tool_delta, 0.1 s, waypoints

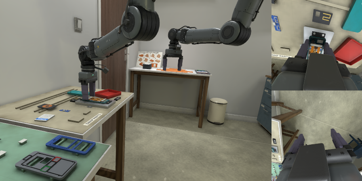R 238 103 1045, 0 100 0, 97 0 25, 94. L -228 230 790, 0 100 0, 27 0 96, 53. Base. Camera 268, 1 24 97, 100 -4 0

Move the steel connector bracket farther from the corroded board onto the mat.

R499499500 L500500502500500501500 B500500500
